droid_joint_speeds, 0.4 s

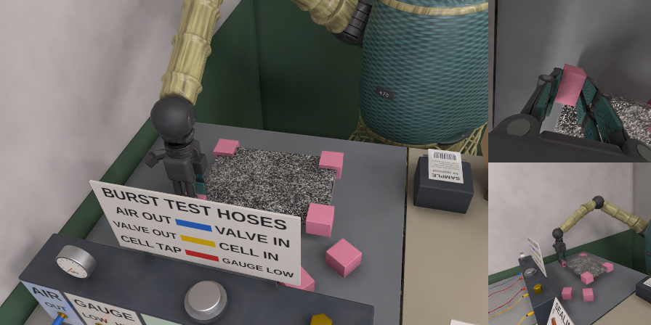R joints 131 11 33 81 -36 -63 92, 857 -75 109, 1 0 -100, -84 -54 0, 34. Torso joints 490. Base. Camera 1156 547 806, -44 -60 -67, -75 66 -9

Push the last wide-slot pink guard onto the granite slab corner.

[0.03, 0.00, 0.00, 0.09, 0.00, 0.04, 0.05, 0.47, 0.002, 0.000, 0.000, 0.000]
